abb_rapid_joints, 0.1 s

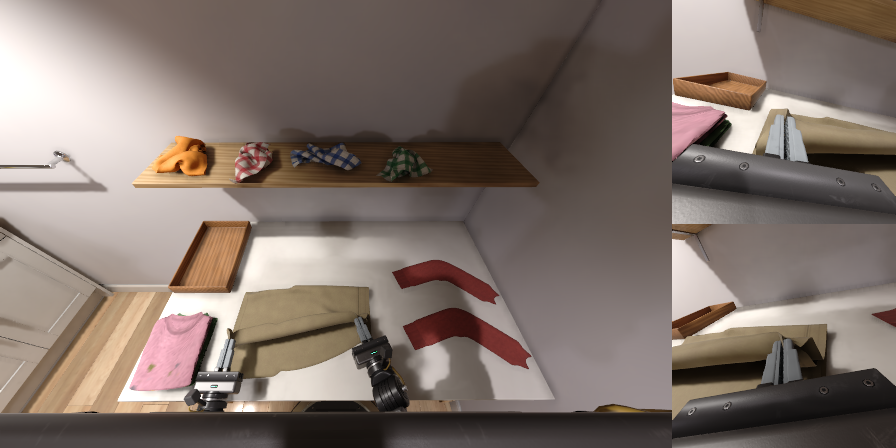R joints 0 18 -81 77 61 5 -152, 380 -76 845, 94 32 -13, 33 -95 0, 2. L joints -24 26 -45 79 62 28 -141, 312 321 861, 100 0 3, 0 -100 0, 3. Torso joints 915. Base. Head 0 48. Camera 129 0 1609, 67 0 -74, 0 -100 0
T_ROB_R: MoveAbsJ [0.3,17.8,-81.0,77.4,60.9,4.7,-152.0], vmax, fine, tool0;
T_ROB_R: g_MoveTo 2.3;
T_ROB_L: MoveAbsJ [-23.9,26.1,-45.3,78.9,61.6,28.4,-141.0], vmax, fine, tool0;
T_ROB_L: g_MoveTo 3.5;
Set_torso [914.6];
Set_base [0.0,0.0,0.0];
Set_head [-0.1,48.1];

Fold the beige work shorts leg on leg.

T_ROB_R: MoveAbsJ [0.0,17.9,-81.1,77.8,60.9,4.1,-152.4], vmax, fine, tool0;
T_ROB_R: g_MoveTo 0.0;
T_ROB_L: MoveAbsJ [-24.5,26.2,-45.5,79.0,61.4,27.9,-141.1], vmax, fine, tool0;
T_ROB_L: g_MoveTo 0.0;
Set_head [0.1,48.0];
